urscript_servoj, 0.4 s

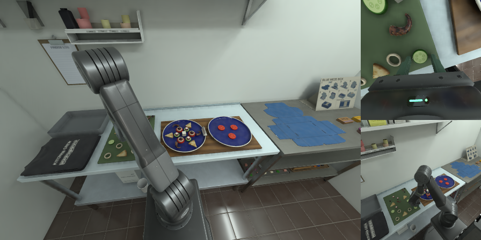R joints -38 42 112 0 26 57, 389 171 35, 0 0 -100, -34 -94 0, 53. Torso joints 520. Base. Head -7 42. Camera -86 -9 718, 74 -9 -67, -12 -99 0
servoj([-0.6552, 0.7314, 1.9536, -0.0012, 0.4551, 0.9998])
rq_move(132)
set_torso([0.520])
set_base([0.000, 0.000, 0.0000])
set_head([-0.1204, 0.7330])

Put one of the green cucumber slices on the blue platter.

servoj([-0.6561, 0.7583, 1.9537, -0.0013, 0.4272, 1.0007])
set_head([-0.1180, 0.7329])
